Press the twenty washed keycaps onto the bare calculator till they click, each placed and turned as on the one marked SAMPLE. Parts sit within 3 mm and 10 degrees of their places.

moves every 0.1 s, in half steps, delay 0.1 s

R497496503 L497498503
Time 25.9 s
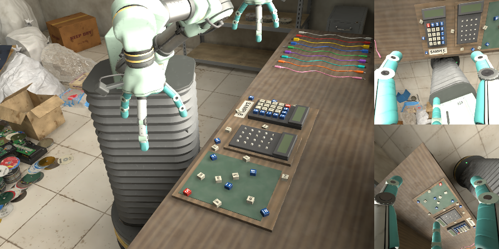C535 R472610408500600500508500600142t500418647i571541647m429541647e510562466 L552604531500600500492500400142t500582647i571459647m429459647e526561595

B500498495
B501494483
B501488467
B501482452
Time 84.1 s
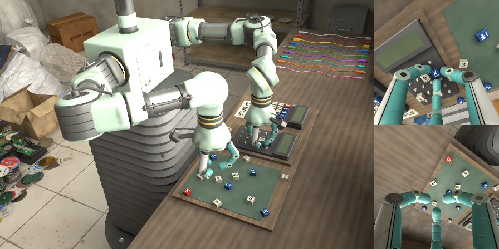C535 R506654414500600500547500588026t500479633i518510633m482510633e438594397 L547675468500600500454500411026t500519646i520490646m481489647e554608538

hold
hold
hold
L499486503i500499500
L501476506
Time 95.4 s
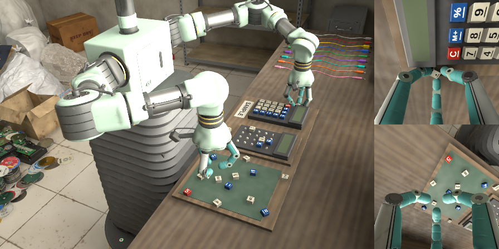C535 R507653414500600500547500588026t500479633i518510633m482510633e438595397 L596681531501600499400501498020t500517647i514489647m484491647e563607593

Lt500495497i495505496m507504496
L498496501i494506496m508504495
L498478501i495505497m507504497
L495458498500498500500
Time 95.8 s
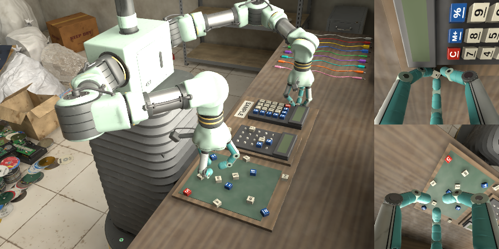C535 R507653414500600500547500588026t500479633i518510633m482510633e438595397 L596681531500600500400500498018t500517646i514491646m485491646e563606593

L475442484500494500500t500496499i496503499m505503498
L452438467500488500500t500497499i497502499m504503498
L422450445500482500500
L401466427500478500500i496502498
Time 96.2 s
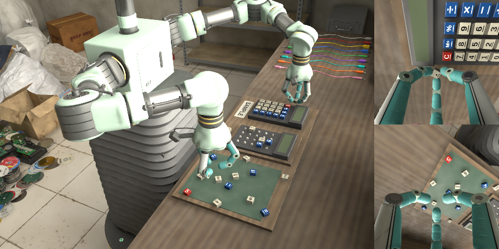C535 R507653414500600500547500588026t500479633i518510633m482510633e438595397 L590672527501600499400501493019t500518646i514491647m485492646e562601592

L388482416500474500500
L381490412500472500500
L380492410501470502500
L381496412501470502500
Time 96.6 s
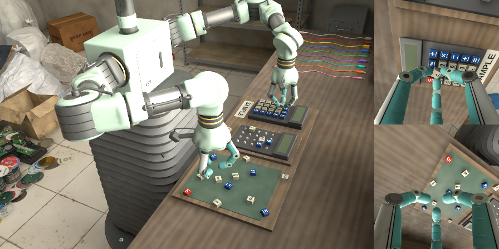C535 R507654414500600500547500588026t500479633i518510633m482510633e438595397 L569669511501600500403501476019t500518646i514491646m485492646e563600582

L381498412500472500500
L380500413500472500500
L380502413498472501500e491520396
L381504412498470501500
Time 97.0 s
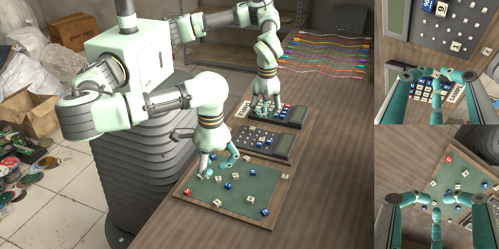C535 R507654414500600500547500588026t500479633i518510633m482510633e438595397 L553670498501600500407501463019t500518646i514491646m485492646e562600567

L381508412498470501500
L389508417498472501500
L418508442498480501500
L454506470
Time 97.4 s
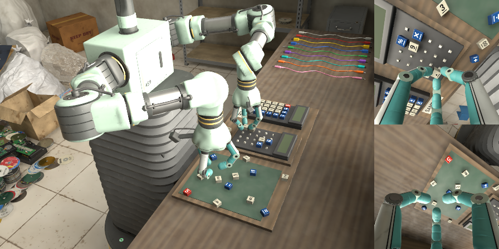C535 R506654414500600500547500588026t500479633i518510633m482510633e438594397 L535671484500600500414500449019t500518646i514491646m485492646e558604550

Lm503504498
hold
hold
hold
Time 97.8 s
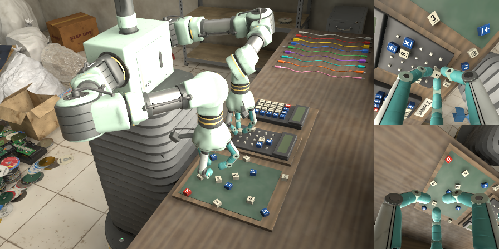C535 R507653414500600500547500588026t500479633i518510633m482510633e438594397 L533672483500600500415500447019t500518646i514491646m484492646e558604548

L498498501
hold
hold
hold
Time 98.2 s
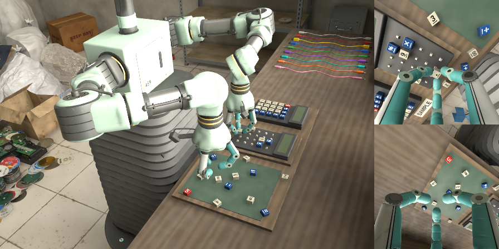C535 R506654414500600500547500588026t500479633i518510633m482510633e438594397 L533672483500600500415500447019t500518646i514491646m484492646e558604548

hold
hold
L500498504
hold
Lt500496498i498501499m505503498
L500498504
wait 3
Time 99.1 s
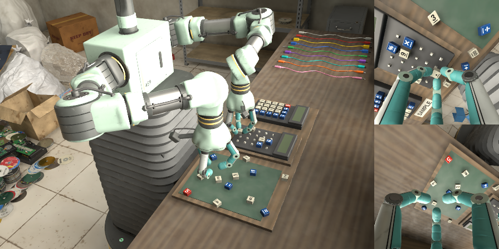C535 R506654414500600500547500588026t500479633i518510633m482510633e438594397 L533672483500600500415500447019t500517646i514490646m485492647e558604548

L500504500
L499510498
L499516498
L500516500t500497499m503502498
L500510500t500499500i499501500m501501500
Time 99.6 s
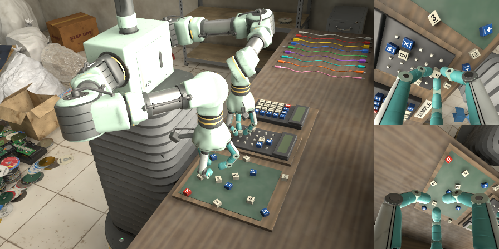C535 R506654414500600500547500588026t500479633i518510633m482510633e438594397 L533674482500600500415500447019t500517646i514490646m485492647e558606548

Lt500501500i501500500m499500500
Lt500502500i502499500m498499500
Lt500502500i502499500
Li502499500
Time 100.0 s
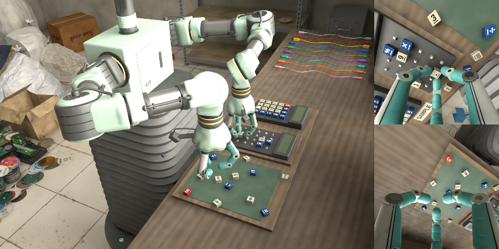C535 R506654414500600500547500588026t500479633i518510633m482510633e438594397 L533675482500600500415500447023t500519646i516489646m483491647e558606548

Li502499500m498499500
Lt500501500i502500500
Lm499499500
Lt500501500
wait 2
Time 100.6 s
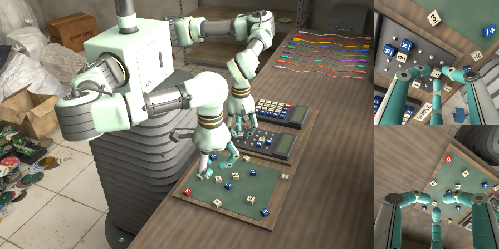C535 R506654414500600500547500588026t500479633i518510633m482510633e438594397 L533675482500600500415500447026t500521646i518489647m481490647e558606548

R503544496500494500500 L499486503502500499500
R506590490499486503500 L501476506
R507628485499480503500 L509472525500488500500
R507632483500480500500 L521474548500472500500
R505598488500484500500 L537476580500452500500
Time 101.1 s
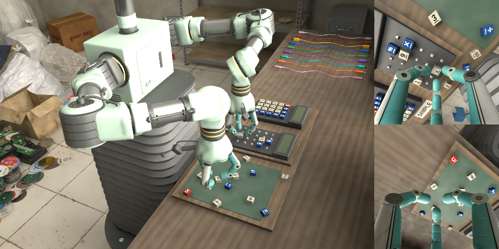C535 R508668412499600500540500592026t500479633i518510633m482510633e440603396 L534672484501600500416501445026t500521646i518489647m481490647e559604550

R503556496 L548476601500438500500t500496500i497502500m504502500
L554474616500430500500i496503500m505502500
L555474621500426500500t500496500i496503500
L556474620500424500500t500496500i496503500m505502500
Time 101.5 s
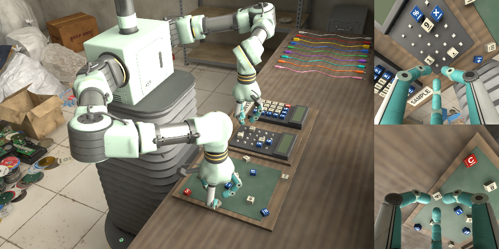C535 R508678411499600500535500594026t500479633i518510633m482510633e441607395 L543668502500600500444500417019t500517646i515491647m485491647e563603569

L556474620500424500500t500496500i496503500m505503500
L556474620500426500500t500496500i496503500
L556474620500426500500t500496500i495503500m505503500
L556474620502426499500t500496500i495502500m505503500
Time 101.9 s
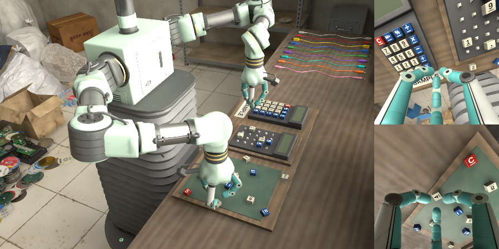C535 R508678411499600500535500594026t500479633i518510633m482510633e441607395 L552664521500600500483500402008t500513646i511494647m490494647e562603591

L556474620502426499500t500496500i495502500m505503500
L556474620503426501500t500496500i495503499m505503499
L556476620501426502500t500496500i496503499
L556474620500426500500t500495500i496502499m503502499
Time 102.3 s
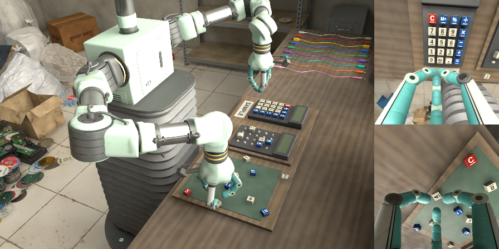C535 R508678411499600500535500594026t500479633i518510633m482510633e441607395 L561661537500600500519500402000t500509647i507496647m493496647e558603610

L552476613500428500500t500498499i496502498m505502498
L536482583502448499500t500496498i493504497m507504497
Lt500496497i493504496m508505496
R497498499 L504494516502490499500
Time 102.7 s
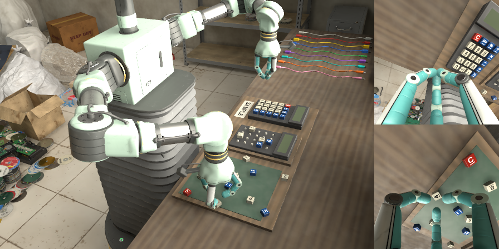C535 R508678411499600500535500594026t500479633i518510633m482510633e441607395 L569658554500600500553500415000t500508647i507497648m494497648e552604623

Lm507504496
hold
L498498501
hold
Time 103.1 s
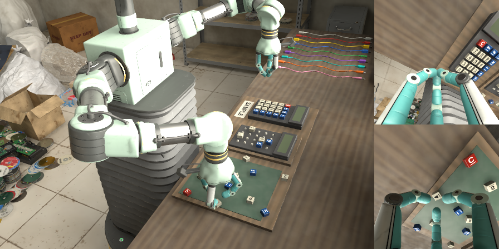C535 R508678411499600500535500594026t500479633i518510633m482510633e441607395 L569658555500600501555500416000t500508647i506497647m494497648e552604623

hold
L497498499m506504496
hold
Li494503496
Li495503497
L498498501t500496498
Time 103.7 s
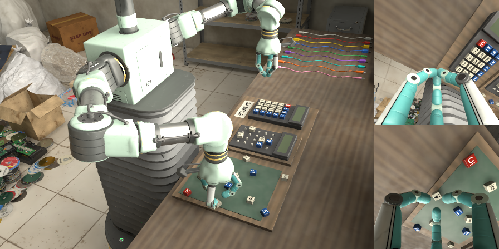C535 R508678411499600500535500594026t500479633i518510633m482510633e441607395 L569658555500600501555500416000t500508647i507497647m494497647e552604623

hold
Lm506503497
R498504501499500498500
R500514500
R500522500501500497500
R500526500
R500520500 Lm505503497
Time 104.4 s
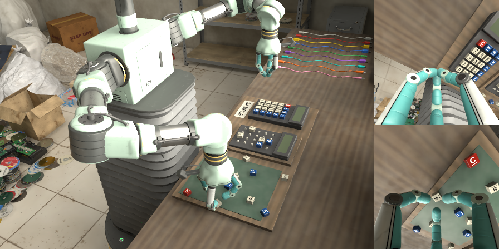C535 R508680411500600500535500594026t500479633i518510633m482510633e441609395 L569658555500600501555500416000t500508647i507497647m494497647e552604623

R498512501
hold
Li495503497
Rt500505500i496498500m504498500
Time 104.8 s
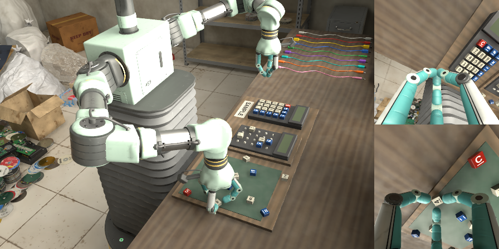C535 R509683411500600500535500594026t500479633i518510633m482510633e441610395 L569658555500600501555500416000t500508647i507497647m494497647e552604623

hold
Rt500505500i496498500m504498500
Rt500504500i496497500m504497500
Rt500501500i496497500m504497500
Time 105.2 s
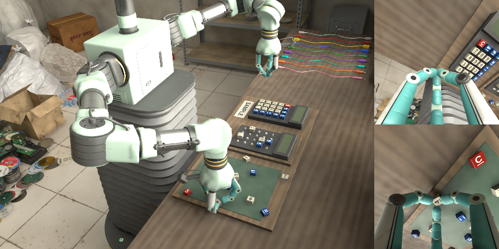C535 R509683411500600500535500594018t500484633i515508633m485509633e441610395 L569658555500600501555500416000t500508647i507497647m494497647e552604623

Rt500500499i499499499m501499499
Rt500502498i496498497m504498497
Rt500503497m504498496
R498492501
